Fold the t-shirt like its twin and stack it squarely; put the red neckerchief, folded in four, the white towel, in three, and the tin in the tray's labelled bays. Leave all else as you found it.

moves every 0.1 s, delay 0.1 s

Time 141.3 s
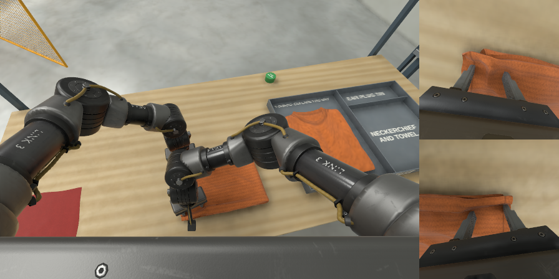C558 R486699295503600501409503458060e536602310 L476699339502600501598498522060e431588323 E500558

hold
R500503500
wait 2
R500502500500501500490 L500503500500500500490
R500502500500501500490 L500503500500500500490
R500503500499500500490 L500503500500500500490
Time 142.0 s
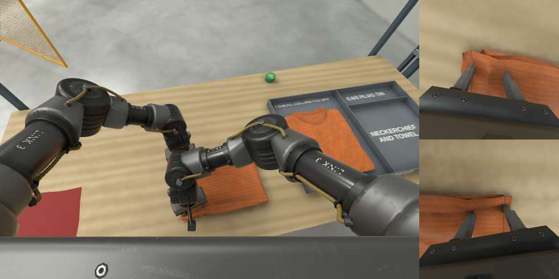C558 R485699295503600501409503459057e535602310 L476699339502600501598497522051e431588323 E500558

R500503500499500500495 L499503500499500500503
R501502500500500500496 L499503499499500500496
hold
R500503500
L499504500
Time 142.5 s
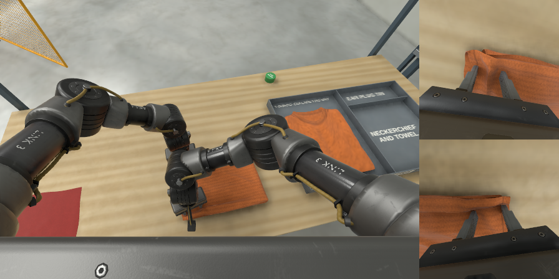C558 R486699295503600501409503458047e535602310 L476699339503600501598497522047e431588323 E500558

R500503500500500500492 L499504500500500501492
hold
R501503501499500500494 L498503499500500500494
hold
R500503500500500500492 L498504500500500501493
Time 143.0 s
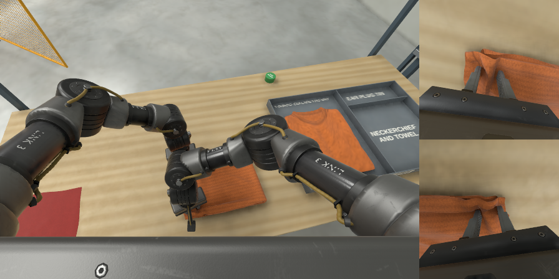C558 R485699295503600500409503458035e535602310 L476699339503600501598497522035e430588323 E500558

R500503500
R500503500500500500494 L499504499499500501493
hold
R500503501500500500492 L498504499500500500493
hold
